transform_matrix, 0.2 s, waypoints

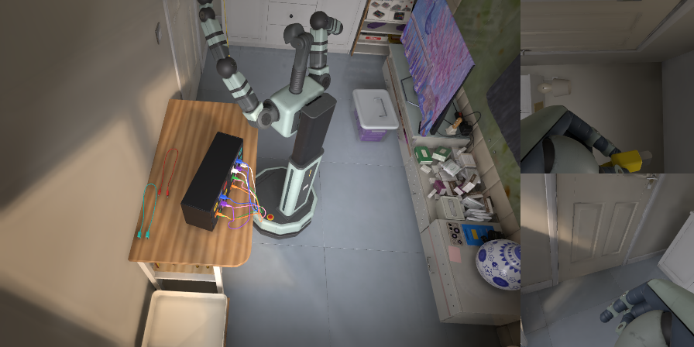R 344 -374 324, -9 51 -85, 96 -17 -20, 21, tips 13 16 104, 13 63 105, 5 37 62, -8 34 56. L 523 83 934, 0 -72 69, -89 32 33, 4, tips 10 -27 105, 13 -48 107, 5 -38 54, -9 -36 48. Base. Camera -744 1043 1658, 38 -40 -83, -67 -74 5
right matrix: 0.247 0.965 -0.093 0.344 0.842 -0.166 0.513 -0.374 0.479 -0.205 -0.854 0.324; gripper: 0.021; thumb: 0.013 0.016 0.104; index: 0.013 0.063 0.105; middle: 0.005 0.037 0.062; ring: -0.008 0.034 0.056
left matrix: 0.460 -0.888 -0.003 0.523 0.613 0.319 -0.723 0.083 0.643 0.331 0.691 0.934; gripper: 0.004; thumb: 0.010 -0.027 0.105; index: 0.013 -0.048 0.107; middle: 0.005 -0.038 0.054; ring: -0.009 -0.036 0.048
base: 0.000 0.000 0.000

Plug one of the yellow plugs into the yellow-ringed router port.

right index: 0.012 0.063 0.105; middle: 0.005 0.037 0.061; ring: -0.008 0.034 0.055
left matrix: 0.460 -0.888 -0.003 0.524 0.612 0.319 -0.723 0.083 0.643 0.331 0.691 0.934; gripper: 0.000; thumb: 0.013 -0.040 0.102; index: 0.015 -0.035 0.103; middle: 0.005 -0.038 0.053
base: 0.000 0.000 0.001
